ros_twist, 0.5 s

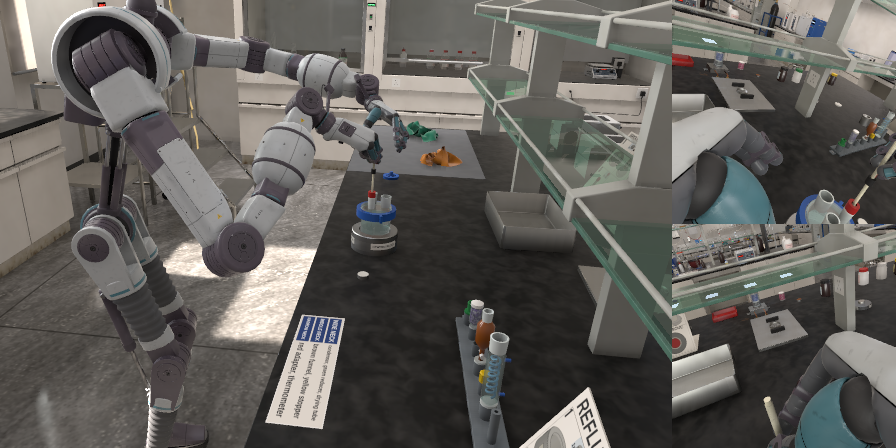R 650 2 1087, 49 46 -74, 68 -73 0, 0, tips 22 46 153, 25 68 155, 9 55 78. L 701 209 1085, -40 -65 -65, -85 53 -1, 119, tips 21 14 152, 30 -130 154, 6 -130 154. Base. Camera 364 -1474 1512, 11 92 -39, 99 -11 3

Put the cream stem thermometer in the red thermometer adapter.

right_twist: {linear: {x: -0.001, y: 0.000, z: -0.087}, angular: {x: 0.00, y: 0.00, z: 0.00}}
right_gripper: {position: 0.000}
right_thumb: {thumb_x: 0.000, thumb_y: 0.000, thumb_z: 0.000}
right_index: {index_x: 0.000, index_y: 0.000, index_z: 0.000}
right_middle: {middle_x: 0.000, middle_y: 0.000, middle_z: 0.000}
left_twist: {linear: {x: 0.000, y: 0.000, z: 0.000}, angular: {x: 0.00, y: 0.00, z: 0.00}}
left_gripper: {position: 0.119}
left_thumb: {thumb_x: 0.000, thumb_y: 0.000, thumb_z: 0.000}
left_index: {index_x: 0.000, index_y: 0.000, index_z: 0.000}
left_middle: {middle_x: 0.000, middle_y: 0.000, middle_z: 0.000}
cmd_vel: {linear: {x: 0.000, y: 0.000}, angular: {z: 0.000}}
